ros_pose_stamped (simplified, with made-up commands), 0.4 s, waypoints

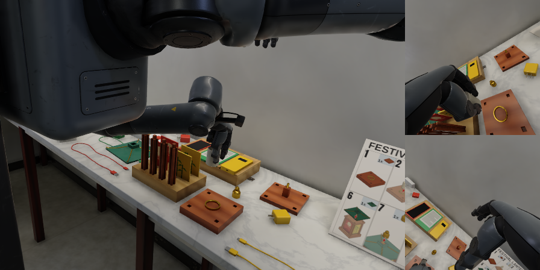R 552 -119 502, 0 0 -100, 100 0 0, 96, tips 17 -13 122, 29 106 123, 6 107 125, -18 107 121. L 457 -107 191, 2 1 -100, -99 -15 -3, 20, tips 17 -27 123, 24 -57 123, 6 -70 124, -14 -43 56. Base. Camera -208 -432 537, 81 47 -36, 53 -84 10
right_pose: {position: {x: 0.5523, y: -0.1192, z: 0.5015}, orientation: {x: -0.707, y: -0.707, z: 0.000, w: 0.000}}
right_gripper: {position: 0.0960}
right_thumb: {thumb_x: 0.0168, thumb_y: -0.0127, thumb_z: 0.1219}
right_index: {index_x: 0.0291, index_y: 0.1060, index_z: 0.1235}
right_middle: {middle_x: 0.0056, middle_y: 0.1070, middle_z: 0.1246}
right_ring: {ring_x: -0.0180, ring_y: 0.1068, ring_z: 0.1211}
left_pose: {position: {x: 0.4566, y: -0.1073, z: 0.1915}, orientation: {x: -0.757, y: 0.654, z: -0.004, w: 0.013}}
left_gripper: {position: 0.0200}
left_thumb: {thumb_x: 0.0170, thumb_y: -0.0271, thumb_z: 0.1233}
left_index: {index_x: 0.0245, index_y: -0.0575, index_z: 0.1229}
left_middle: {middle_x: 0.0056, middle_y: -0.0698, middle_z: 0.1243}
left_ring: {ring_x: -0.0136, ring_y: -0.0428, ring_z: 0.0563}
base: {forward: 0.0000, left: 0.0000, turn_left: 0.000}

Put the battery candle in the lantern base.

right_pose: {position: {x: 0.5524, y: -0.1185, z: 0.5015}, orientation: {x: -0.707, y: -0.707, z: 0.000, w: 0.000}}
left_pose: {position: {x: 0.4561, y: -0.1088, z: 0.1785}, orientation: {x: -0.757, y: 0.653, z: -0.010, w: 0.012}}
left_gripper: {position: 0.0061}
left_thumb: {thumb_x: 0.0150, thumb_y: -0.0381, thumb_z: 0.1213}
left_index: {index_x: 0.0245, index_y: -0.0585, index_z: 0.1229}
left_middle: {middle_x: 0.0056, middle_y: -0.0563, middle_z: 0.1198}
left_ring: {ring_x: -0.0134, ring_y: -0.0424, ring_z: 0.0565}
